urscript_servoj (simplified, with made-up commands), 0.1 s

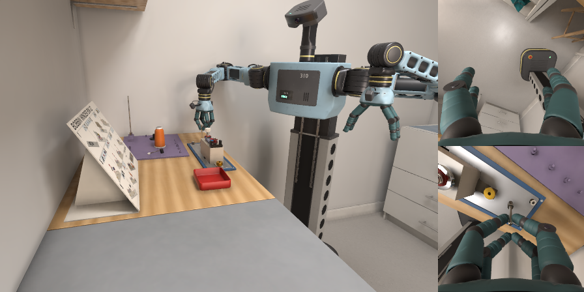R joints 74 105 -81 136 -91 83 -62, 302 -378 107, 0 0 -100, 6 -100 0, 2, tips 18 -10 131, 19 9 131, -19 7 131, -19 -6 131. L joints 100 103 -78 138 -75 106 -54, 285 360 220, 0 0 -100, 0 -100 0, 112, tips 19 66 131, 19 -66 131, -19 -66 131, -19 66 131. Torso joints 681. Base. Camera 1187 594 406, -68 -67 -29, -70 71 2
right: servoj([1.2990, 1.8346, -1.4094, 2.3681, -1.5968, 1.4534, -1.0862])
right: rq_move(250)
right: set_thumb([0.018, -0.010, 0.131])
right: set_index([0.019, 0.009, 0.131])
right: set_middle([-0.019, 0.007, 0.131])
right: set_ring([-0.019, -0.006, 0.131])
left: servoj([1.7509, 1.7992, -1.3680, 2.4007, -1.3126, 1.8548, -0.9358])
left: rq_move(0)
left: set_thumb([0.019, 0.066, 0.131])
left: set_index([0.019, -0.066, 0.131])
left: set_middle([-0.019, -0.066, 0.131])
left: set_ring([-0.019, 0.066, 0.131])
set_torso([0.681])
set_base([0.000, 0.000, 0.0000])

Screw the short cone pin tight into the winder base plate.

right: servoj([1.2850, 1.8001, -1.3942, 2.3784, -1.5991, 1.4540, -0.3603])
right: rq_move(255)
right: set_thumb([0.018, 0.001, 0.126])
right: set_index([0.019, -0.007, 0.123])
right: set_middle([-0.019, -0.008, 0.123])
right: set_ring([-0.019, 0.009, 0.122])
